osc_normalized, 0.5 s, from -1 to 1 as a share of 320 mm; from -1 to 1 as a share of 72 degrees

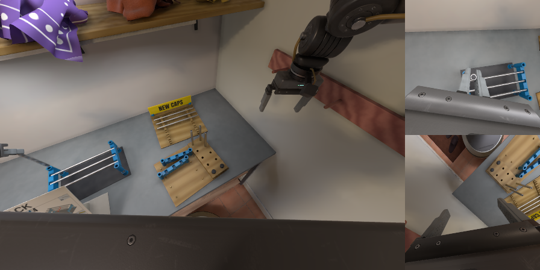R 495 -254 440, 0 0 -100, 0 100 0, 110. L 389 771 270, 49 10 -87, 22 -98 1, 11. Base. Head 1 54. Camera 143 2 774, 57 1 -82, 2 -100 0

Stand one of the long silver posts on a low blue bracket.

[0.000, 0.000, 0.000, 0.000, 0.000, 0.000, -1.00, -0.008, 0.034, -0.106, 0.000, 0.000, 0.000, 0.99, 0.000, 0.000, 0.000, 0.000, 0.000]
